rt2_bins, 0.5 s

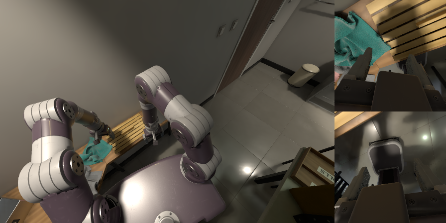R 336 -98 926, 0 0 -100, 0 -100 0, 94. L 477 176 919, 0 0 -100, -36 -93 0, 73. Base. Head -26 54. Camera 9 -31 1672, 52 -25 -81, -44 -90 0

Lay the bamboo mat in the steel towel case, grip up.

0 128 128 128 128 128 128 0 140 96 123 128 128 66 81 128 128 128 128 128
